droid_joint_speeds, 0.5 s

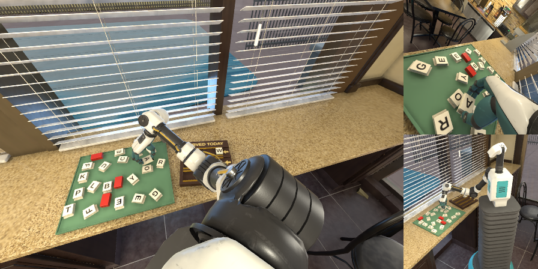R joints 25 24 88 57 -95 -59, 495 -282 65, 0 0 -100, 40 92 0, 36, tips 15 22 124, 23 72 125, 6 73 125, -10 42 56, -22 42 51. Torso joints 442. Base. Head -56 46. Camera 38 -71 676, 39 -58 -72, -83 -56 0

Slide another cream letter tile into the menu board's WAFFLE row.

[-0.36, 0.75, 0.01, 0.86, -0.19, -0.85, 0.78, 0.000, 0.000, 0.000, 0.000, 0.000, 0.000, 0.000, 0.000, 0.000, 0.000, 0.000, 0.000, 0.000, 0.000, 0.000, 0.000, 0.000, 0.000, 0.000, 0.00, 0.00]
